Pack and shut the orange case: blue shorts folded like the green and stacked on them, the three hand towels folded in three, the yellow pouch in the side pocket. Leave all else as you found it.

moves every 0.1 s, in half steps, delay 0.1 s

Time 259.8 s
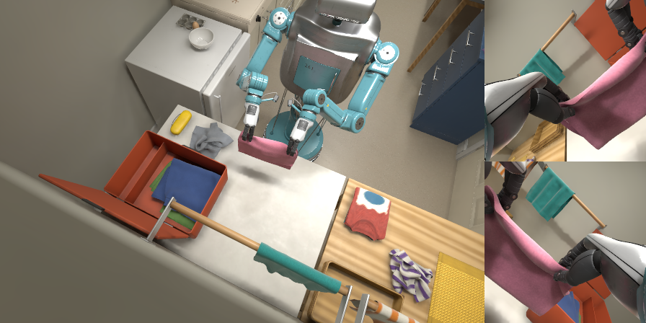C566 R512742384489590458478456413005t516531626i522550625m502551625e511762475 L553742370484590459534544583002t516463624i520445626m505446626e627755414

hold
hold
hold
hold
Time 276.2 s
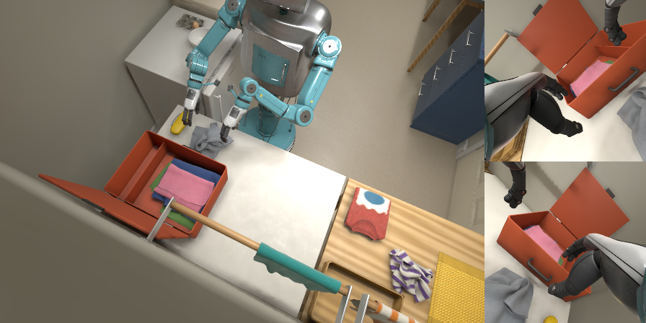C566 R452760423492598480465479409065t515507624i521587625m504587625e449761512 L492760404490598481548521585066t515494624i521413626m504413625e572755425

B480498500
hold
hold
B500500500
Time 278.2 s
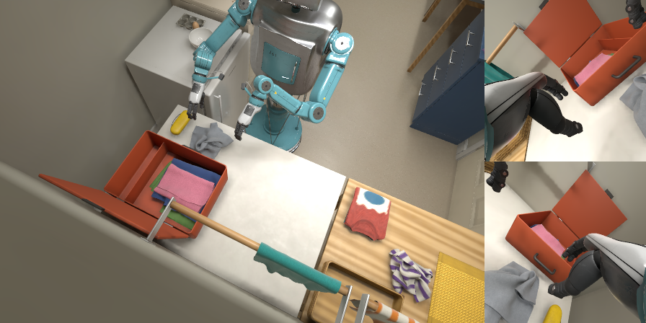C566 R454760428492598480465479409065t515507624i521587625m504587625e457761517 L507760402490598481546521586066t515494624i521413626m504413625e586755425

R469502518500502500500 B499513503
R469500518 B499514503
R467500521500502500500 B499514504
R467500521500502500500 B499515504
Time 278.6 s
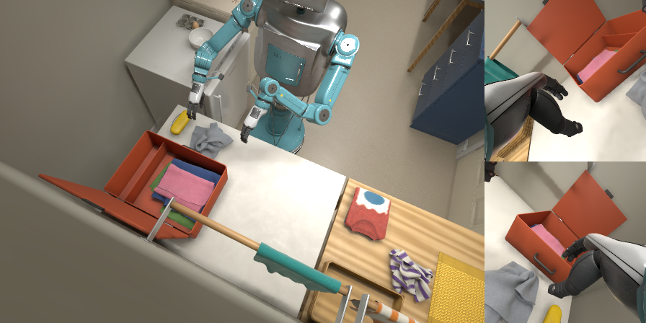C566 R454760428493598480465479409065t515507624i521587625m504587625e460761518 L513760399491598481545521587066t515494624i521413626m504413625e592755423

R467500521 B499515504
R464500521500502500500 B498516504
R463500522 B498516504
R464500524500502500500 B499517504
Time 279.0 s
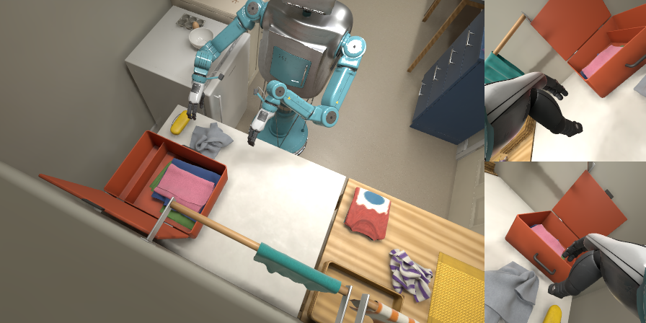C566 R454760428493598480465479409065t515507624i521587625m504587625e464760518 L521760395491598481544521587066t515494624i521413626m504413625e600755420

R463500522 B499517504
R461502521500502500500 B498517504
R461500524 B498517504
R463498525500502500500 B499517504
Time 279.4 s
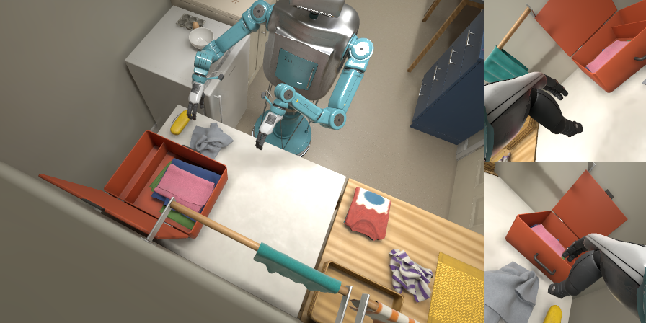C566 R454760428493598480465479409065t515507624i521587625m504587625e468759519 L530760391491598481543521588066t515494624i521413626m504413625e608755417

R463500522 B499517504
R460502523500502500500 B499517504
R461500524500504500500 B498517505
R463498525 B498517505
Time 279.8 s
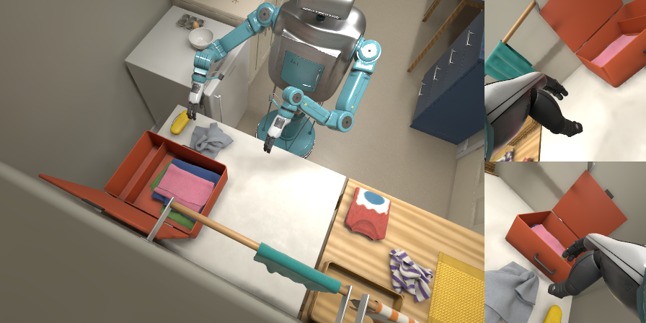C566 R454760428493598480465479409065t515507624i521587625m504587625e473758519 L538760387491598481542521588066t515494624i521413626m504413625e616755414

R464500524 B498517504
R463500522 B499517504
R463500522500502500500 B499517504
R464500521 B499516504
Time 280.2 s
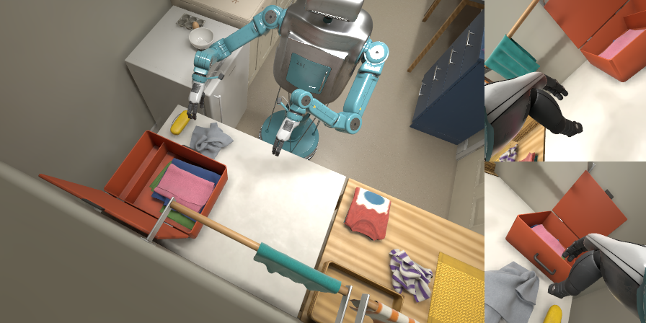C566 R454760428493598480465479409065t515507624i521587625m504587625e478757519 L547760384492598481541521589066t515494624i521413626m504413625e624755411

R464502521 B499516504
R465500522500502500500 B498515504
R467500521 B498515504
R468500519500502500500 B499514503
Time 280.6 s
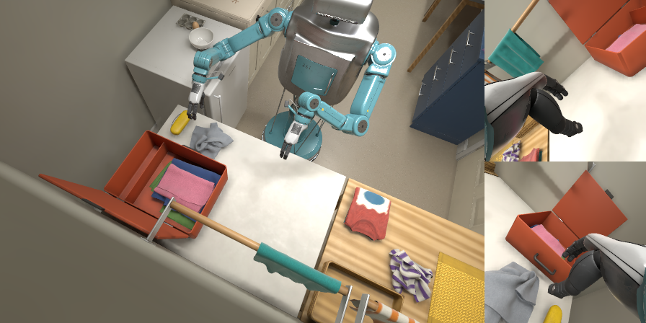C566 R454760428493598480465479409065t515507624i521587625m504587625e483755519 L554760381492598481540521589066t515494624i521413626m504413625e631755409

R468500519 B499514503
R469500518501502501500 B499513503
R472500518 B499513503
R474500516500502500500 B499512503
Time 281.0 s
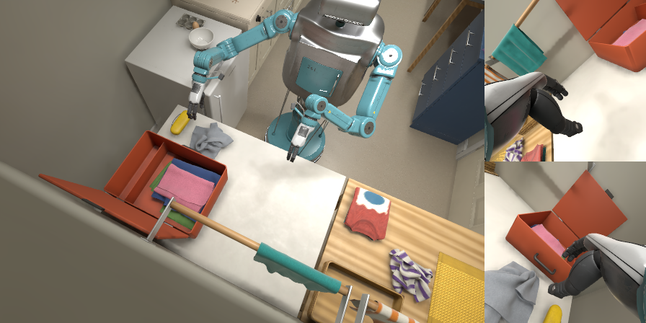C566 R454760428492598480465479409065t515507624i521587625m504587625e487754518 L561760378492598481539521590066t515494624i521413626m504413625e638755407

R475500515 B499511503
R476500514 B499510503
R476500514500502500500 B499510503
R479500513 B499509502
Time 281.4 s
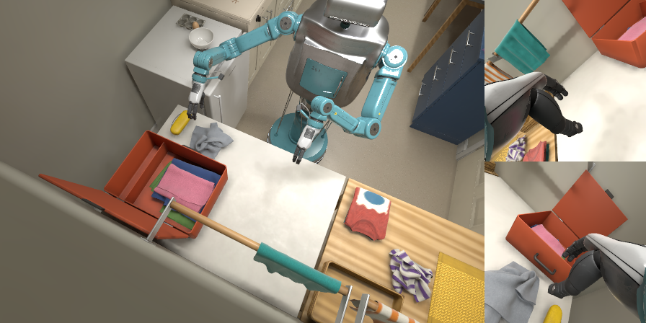C566 R454760428493598480465479409065t515507624i521587625m504587625e491753517 L566760376492598481538521590066t515494624i521413626m504413625e643755406

R482500511 B499508502
R483500509 B500507502
R486500509 B500507502
R488500507 B500506501
